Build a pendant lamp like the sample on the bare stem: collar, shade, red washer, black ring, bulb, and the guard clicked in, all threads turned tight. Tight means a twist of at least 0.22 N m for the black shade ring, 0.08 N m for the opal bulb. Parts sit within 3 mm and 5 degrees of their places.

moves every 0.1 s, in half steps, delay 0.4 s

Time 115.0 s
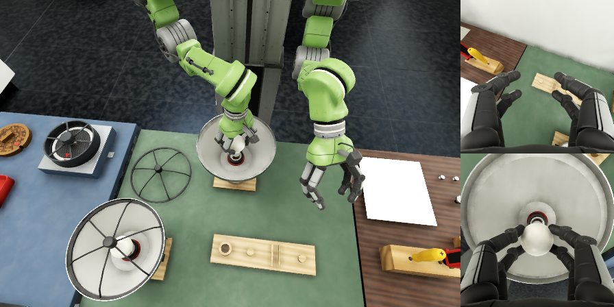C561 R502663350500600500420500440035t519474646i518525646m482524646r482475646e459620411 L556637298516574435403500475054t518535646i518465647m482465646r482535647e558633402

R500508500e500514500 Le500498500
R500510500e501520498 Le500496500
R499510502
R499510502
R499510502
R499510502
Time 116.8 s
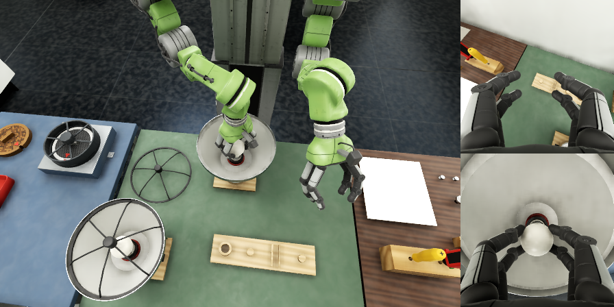C561 R502670350500600500420500440035t519474646i518525646m482524646r482475646e459625412 L556637298516574435403500475054t518535646i518465647m482465646r482535647e558633402

R500500500498512499500i501490497m501491497r501511497
R499500502498528499500i501490497m501491497r501511497
R499500502500548500500i501489497m501490498r501512497
R499500502500566500500t500507498i501489497m501489497r501512496
R499500502501586498500t500508498i501488497m501489497r501513496
R499500502501602498500i501488497m501489497r501513496
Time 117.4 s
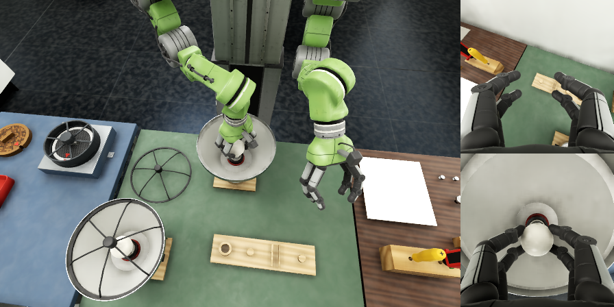C561 R502670350501600500417500445035t518474646i518525646m482525646r482475646e459626412 L556637298516574435403500475054t518535646i518465647m482465646r482535647e558633402

R499500502500610500500i501488497m501489497r501513497e503512497
R499500502500612500500i501488497m501489497r501513497e501504498
R499500502500614500500i501488497m501489497r501513497e501500498
R499500502501612498500i501488497m501489497r501513496e500500500
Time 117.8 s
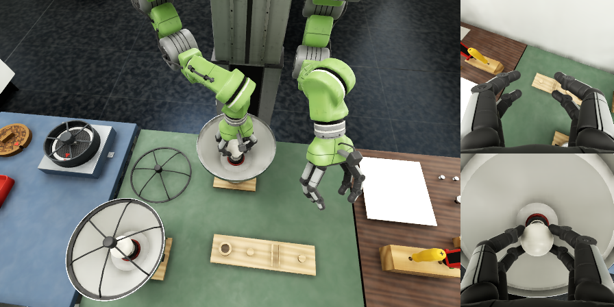C561 R502670350501600500400501495035t519474646i518525646m482525646r482475646e459629411 L556637298516574435403500475054t518535646i518465647m482465646r482535647e558633402

R499500502501612498500i501488497m501489497r501513496e500500500
R499500502500612500500i501488497m501489497r501513496e501500498
R501500503500614500500i501488497m501489497r501513496e501500498
R499500502500614500500i501488497m501489497r501513496e501500498
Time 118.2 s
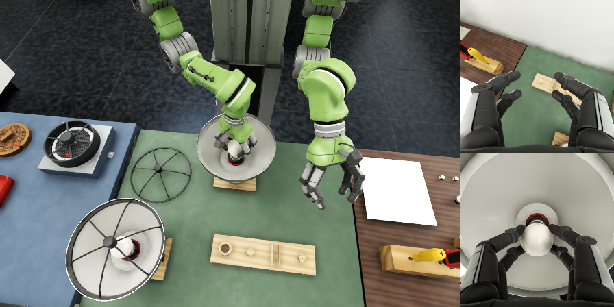C561 R502670351500600499428501570035t519474646i518525646m482525646r482475646e459630411 L556637298516574435403500475054t518535646i518465647m482465646r482535647e558633402

R499500502501612498500i501488497m501489497r501513496e500498500
R499500502501612498500i501488497m501489497r501513496
R501500503500614500500i501488497m501489497r501513496e501502498
R501500503500614500500i501488497m501489497r501513496e501498498
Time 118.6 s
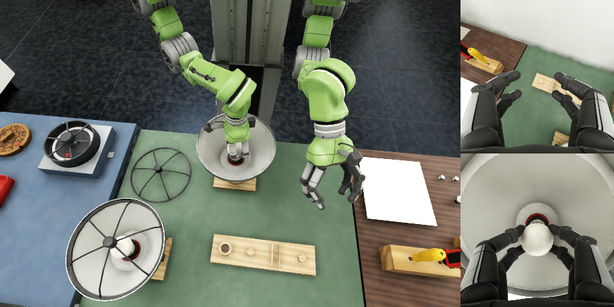C561 R502670351500600499502501600035t519474646i518525646m482525646r482475646e459630411 L556637298516574435403500475054t518535646i518465647m482465646r482535647e558633402

R499500502501612498500i502488497m502489497r501513496e500498500
R499500502501612498500i502488497m502489497r502513496e503500499
R501500503500612500500i502488497m502489497r502513496e500500500
R501500503500612500500i502488497m502489498r502513497e500500500
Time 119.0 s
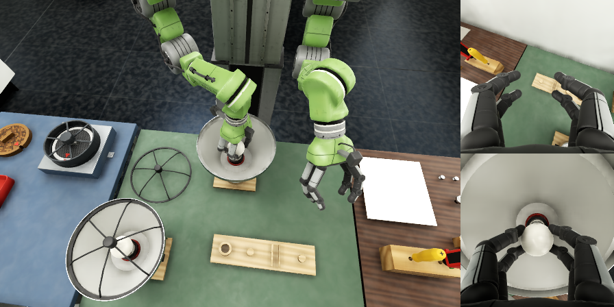C561 R502670350500600499575501566035t519474646i518525646m482524646r482475646e459630411 L556637298516574435403500475054t518535646i518465647m482465646r482535647e558632402

R499500502501614498500i502488497m502489498r502513497e500500500
R499500502501614498500i502488497m502489497r502513496e500502500
R501500503500614500500i502488497m502489497r502513496e500504500
R501500503500612500500i502488497m502489497r502513496e500502500
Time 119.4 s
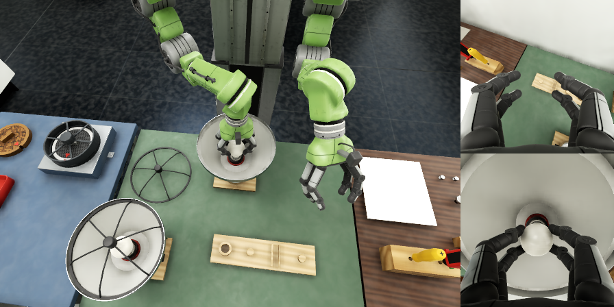C561 R502670350500600499599500490034t519474646i518525646m482524646r482474646e459630411 L556637298516574435403500475054t518535646i518465647m482465646r482535647e558632402

R499500502501598498500i502488497m502489497r502513497
R499500502501582498500i502488497m502489497r502513497
R501500503500560500500i502488497m502489497r502513497
R501500503500540500500i502488496m502489497r502513496
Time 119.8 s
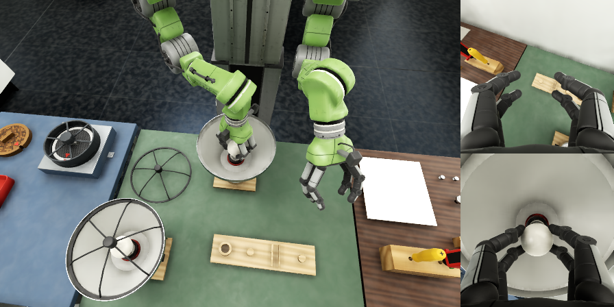C561 R502670350500600500560500420035t519474646i518525646m482524646r482475646e460630411 L556637298516574435403500475054t518535646i518465647m482465646r482535647e558633402

R501500503500520500500i502488496m502489497r502513496
Ri502488496m502489497r502513496
R501498503500500500500i502488497m502489497r502513497
Ri502488497m502489497r502513496
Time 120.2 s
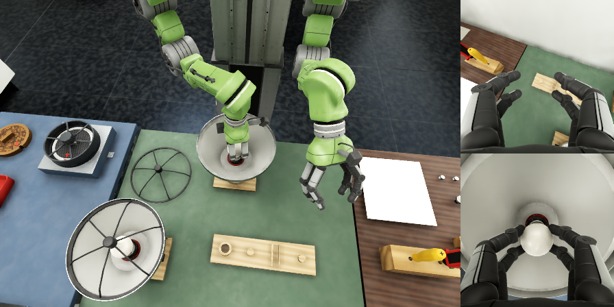C561 R502671350500600500510500400035t519474646i518525646m482525646r482475646e460633410 L556637298516574435403500475054t518535646i518465647m482465646r482535647e558633402

Rt499506498i502490497m502490497r502511497
Rt500503499i501496499m501496499r501505499
R501500503500498500500t500499500i500501500m500501500r500499500
R502500501500494500500t500499500m500501500
R502500501500490500500t500498500i500501500m500502500r500498500
R499500502500484500500t500498500i500502500m500502500r500498500
R499500502500476500500t500495500i500505500m500505500r500495500
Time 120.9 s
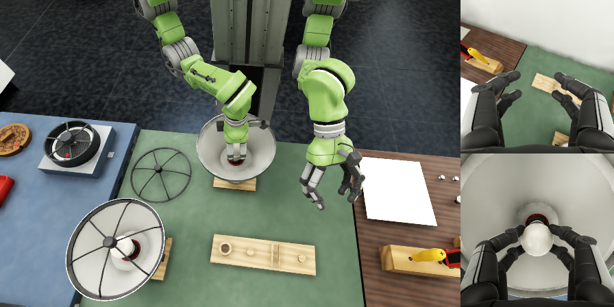C561 R502671350500600500504500400036t519474646i518526646m482525646r482474646e460633410 L556637298516574435403500475054t518535646i518465647m482465646r482535647e558633402

R499500502500458500500t500492500i500508500m500510500r500492500
R499498502498440499500m500510500
R499498502498420499500t500496501m500505500r500496500
R499500504500402500500
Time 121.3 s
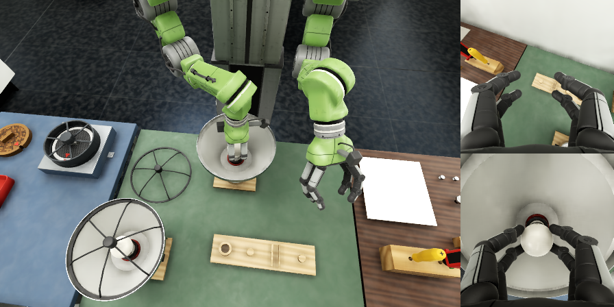C561 R502671350500600500514500401040t519472646i518528646m482528647r482472646e460632410 L556637298516574435403500475054t518535646i518465647m482465646r482535647e558633402

R499500502500392500500m500499500
R499500502500390500500
R499500502500390500500
R499498502498390499500
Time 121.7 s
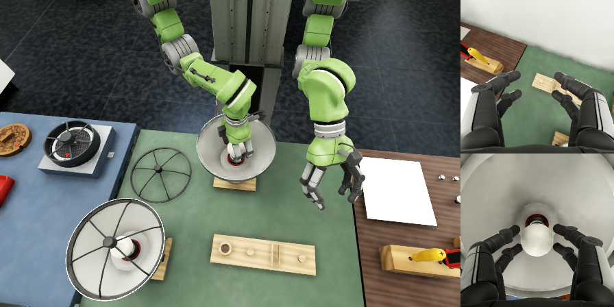C561 R502670350501600499559499419054t519464646i518534646m482536647r482465646e459630411 L556637298516574435403500475054t518535646i518465647m482465646r482535647e558633402

R500498500498390499500
R499500502497390501500e500496500
R499500502499390502500e501504498
R499498502500390500500
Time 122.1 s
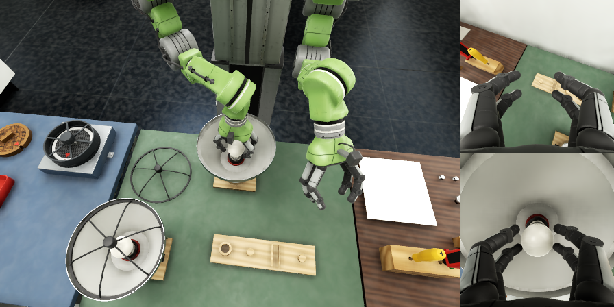C561 R502671350501600500599499487054t519464647i518535646m482536647r482465646e459626412 L556637298516574435403500475054t518535646i518465647m482465646r482535647e558633402

R500498500500390500500e500496500
R499500502498390499500e500502500
R501500503498390499500e500502500
R499498502499390502500e501500498
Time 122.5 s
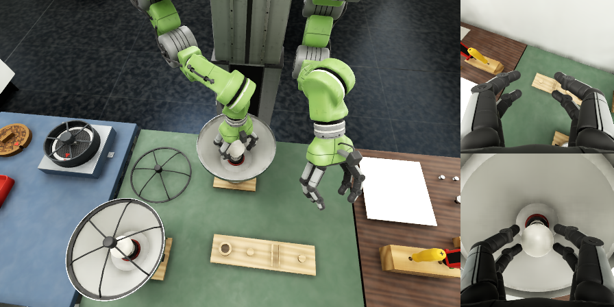C561 R502671350500600500578500563054t519464647i518535646m482536647r482465646e458625412 L556637298516574435403500475054t518535646i518465647m482465646r482535647e558633402

R499500502499388502500e501500498
R499500502500390500500e500498500
R499500502500390500500e500500500
R500498500498390499500e500504500
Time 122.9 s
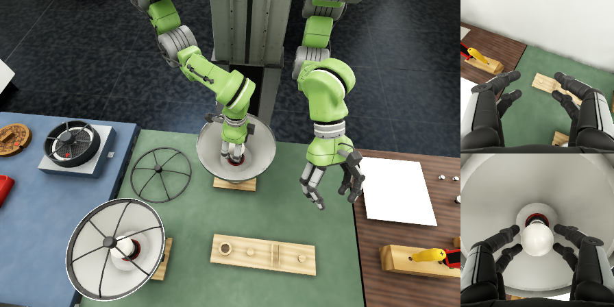C561 R502671350501600500509500600054t519464647i518535646m482536647r482465646e458625412 L556637298516574435403500475054t518535646i518465647m482465646r482535647e558633402

R500498500498390499500e500504500
R499498502500392500500e500500500
R499500502500404500500
R499500502498418499500
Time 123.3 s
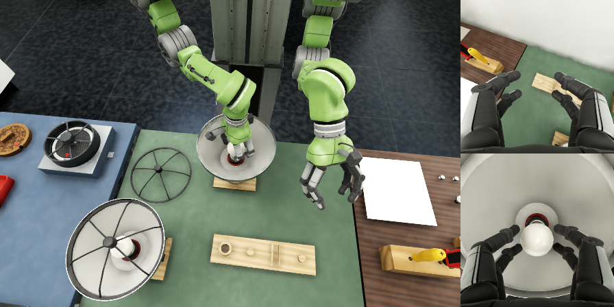C561 R502671350500600500434500575054t519464647i518535646m482536647r482465646e459625412 L556637298516574435403500475054t518535646i518465647m482465646r482535647e558633402

R499500502498440499500
R499500502500460500500
R499498502500480500500
R499498502500492500500
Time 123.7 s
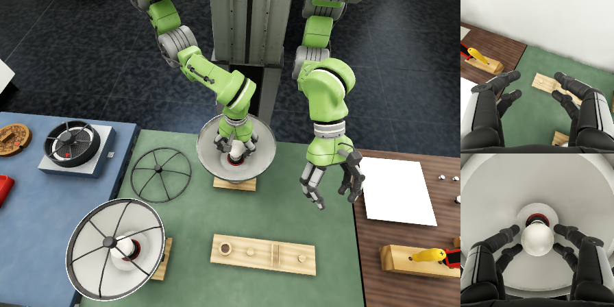C561 R502671350500600500401500511054t519464647i518535646m482536647r482465646e458624412 L556637298516574435403500475054t518535646i518465647m482465646r482535647e558633402

hold
hold
R499500502500502500500t500505500i500496500m500496500r500504500
R499500502500504500500i500495500m500495500r500505500
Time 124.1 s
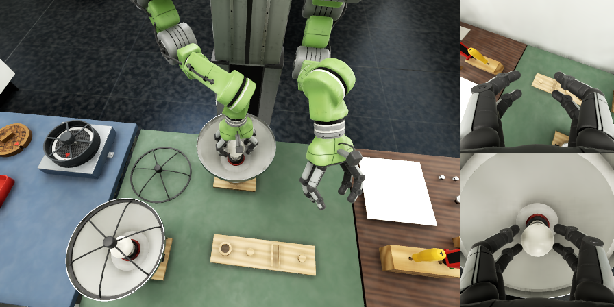C561 R502671350501600500401501485054t519464647i518535646m482536647r482465646e458623412 L556637298516574435403500475054t518535646i518465647m482465646r482535647e558633402

R499500502500504500500t500505500m500495500
R499500502500506500500t500506500i500495500m500495500r500505500
R499500502500508500500t500506500i500495500m500495500r500505500
R501498503500510500500t500506500m500495500r500505500
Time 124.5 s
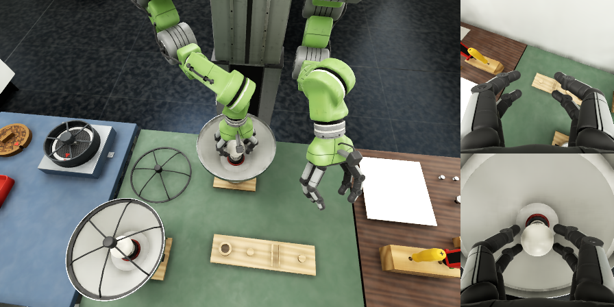C561 R502671350501600500401501486049t519468647i518532646m482533647r482467646e458623412 L556637298516574435403500475054t518535646i518465647m482465646r482535647e558633402

R501498503500516500500t500506500i500495500m500495500r500505500
R499500502500526500500t500500499i500501500m500495500r500505500
R500500500500546500500t500502499i500499500m500499500r500501500
R499500502500564500500t500506498i500494498m500494498r500505498
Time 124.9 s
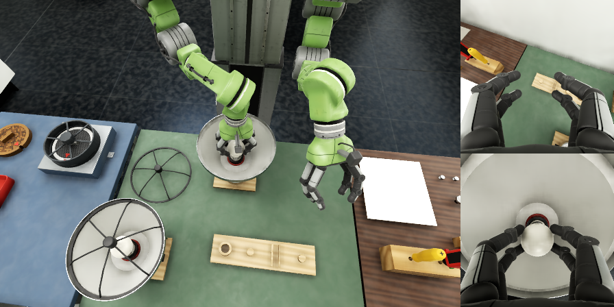C561 R502671350501600500400501491039t519473647i518528647m482528647r482473646e458623412 L556637298516574435403500475054t518535646i518465647m482465646r482535647e558633402

R499500502500586500500t500510498i500488497m500489497r500510497
R498500499499602502500t499512497i500485496m500486496r500514496
R499500502499608502500
R499500502498608499500
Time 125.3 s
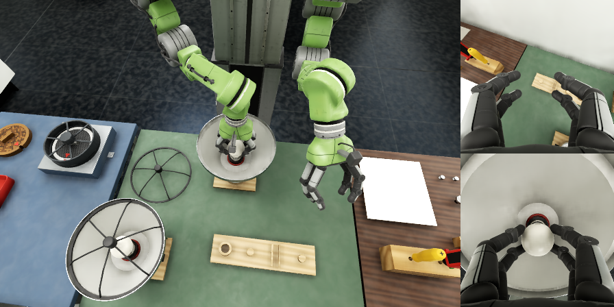C561 R502671351501600500403501523038t519474647i518528647m482527647r482474647e459625412 L556637298516574435403500475054t518535646i518465647m482465646r482535647e558633402

R497500501500610500500t500510497r500512497e501510498
R497498501500610500500e501498498
R499500504500610500500e500496500
R499500504500610500500
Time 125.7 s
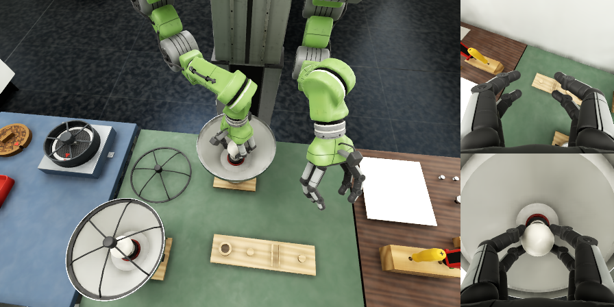C561 R502671350500600499446501584035t519476647i518526646m482526646r482476646e459630411 L556637298516574435403500475054t518535646i518465647m482465646r482535647e558633402

R499498504500610500500e501504498
R499500502500610500500e500498500
R499500504500610500500e500496500
R499498504500610500500e500496500
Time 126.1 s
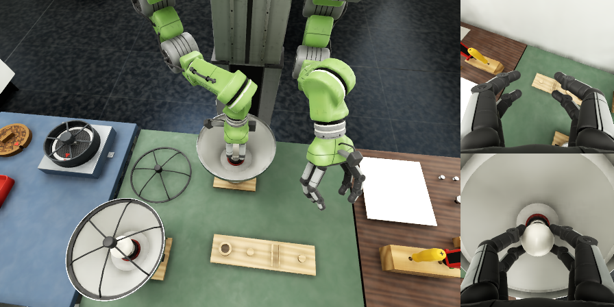C561 R502671350499600499523501597034t519476647i518526646m482525646r482475646e459631411 L556637298516574435403500475054t518535646i518465647m482465646r482535647e558633402

R499500504500610500500e500498500
R499500504500610500500e500500500
R499498504500610500500e500500500
R501498504500610500500e500500500
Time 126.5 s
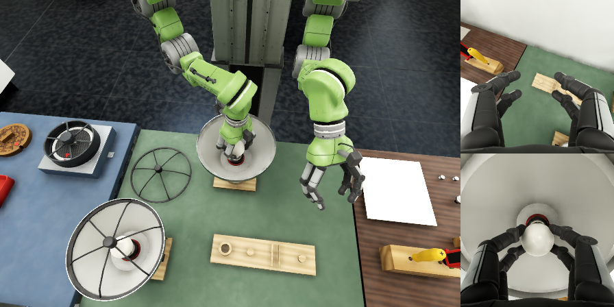C561 R502671350499600500586501551034t519476647i518526646m482525646r482476646e459630411 L556637298516574435403500475054t518535646i518465647m482465646r482535647e558633402

R501500503500610500500e500502500
R501498503500610500500e500502500
R501498503498610499500e499500502
R501498503498608499500e497500503
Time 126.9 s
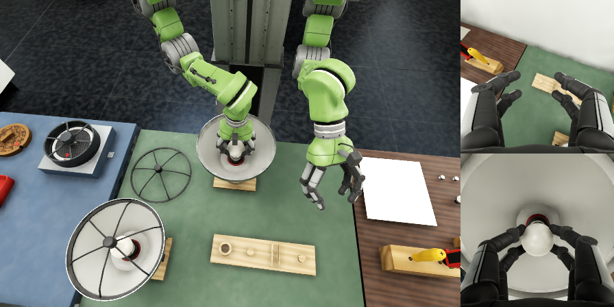C561 R502671350499600500596501473034t519476647i518526646m482526646r482476646e460630410 L556637298516574435403500475054t518535646i518465647m482465646r482535647e558633402

R501498503500594500500
R501498503500576500500e501508498
R501498503500554500500
R499498502498536499500
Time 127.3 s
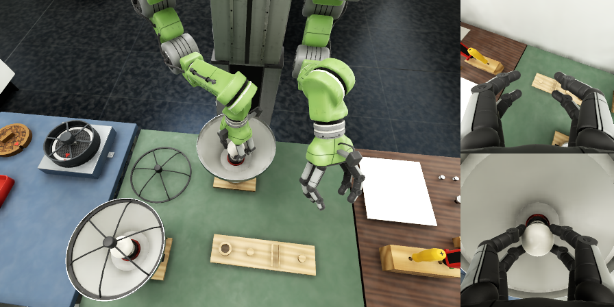C561 R502671350500600500548500412034t519476647i518526646m482526646r482476646e459630411 L556637298516574435403500475054t518535646i518465647m482465646r482535647e558633402

R499498502498518499500
R501498503500506500500t499507498i500492498m500491498r500508498
hold
Rt499508498i500491498m500490497r500509497
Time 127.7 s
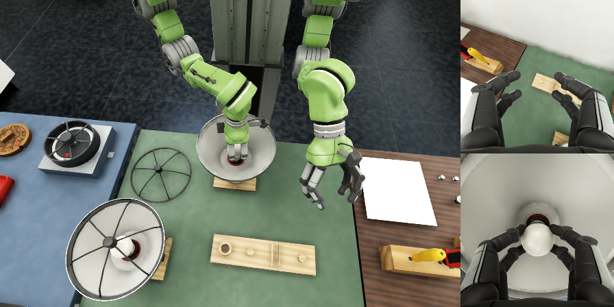C561 R502671351500600500506500400034t519476647i518526646m482526646r482476646e460632410 L556637298516574435403500475054t518535646i518465647m482465646r482535647e558633402

Rt500506499i500493499m500492498r500507498
R499498502500498500500t500502499i500497499m500497499r500502499
R499498502500496500500t500499500i500501500m500501500r500499500
R501500503500492500500t500499500i500501500m500501500r500499500
R501500503500490500500t500498500i500502500m500502500r500498500
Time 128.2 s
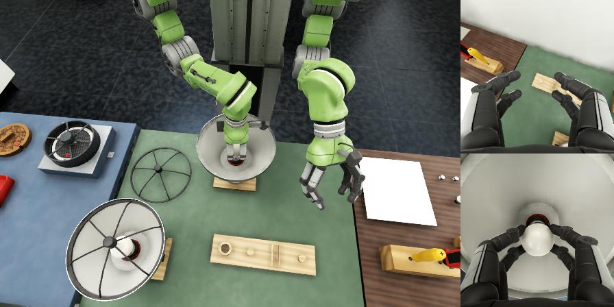C561 R502671351500600501503501400035t519476647i518526646m482526647r482476646e460632410 L556637298516574435403500475054t518535646i518465647m482465646r482535647e558633402

R499500502500482500500t500497500i500502500m500502500r500498500
R499500502498472499500t500493500i500506500m500506500r500494500
R500498500498456499500t500491500i500508500m500509500r500491500
R500498500500436500500i500505500m500506500r500493500e497482503 Le500502500
